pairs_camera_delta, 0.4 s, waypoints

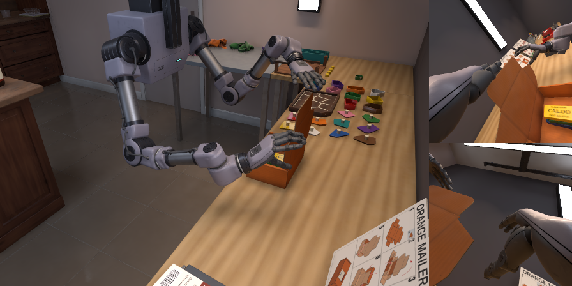R 237 27 942, 97 19 13, 23 -85 -47, 89, tips 15 -5 124, 25 98 125, 5 99 126, -15 98 122, -39 97 106. L 325 -181 1196, 8 99 11, -16 -10 98, 28, tips 56 -104 75, 30 -143 97, 5 -150 106, -20 -144 98, -44 -122 85. Base. Camera 1551, 0 -86 -51

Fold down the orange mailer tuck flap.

R: position x=+10 y=-5 z=-9 rotation rx=+1.3 ry=+4.6 rz=-3.5 grip=+1 thumb thumb_x=+0 thumb_y=-1 thumb_z=+0 index index_x=+0 index_y=+1 index_z=+0 middle middle_x=+0 middle_y=+0 middle_z=+0 ring ring_x=+0 ring_y=-1 ring_z=+0 little little_x=+0 little_y=+0 little_z=+0 | L: position x=+0 y=+2 z=+1 rotation rx=+0.1 ry=+0.2 rz=+0.1 grip=-1 thumb thumb_x=-1 thumb_y=+0 thumb_z=+0 index index_x=+0 index_y=+0 index_z=+0 middle middle_x=+0 middle_y=-3 middle_z=-4 ring ring_x=+0 ring_y=+0 ring_z=+0 little little_x=+0 little_y=+0 little_z=+0 | base forward=+0 left=+0 turn_left=+0.0
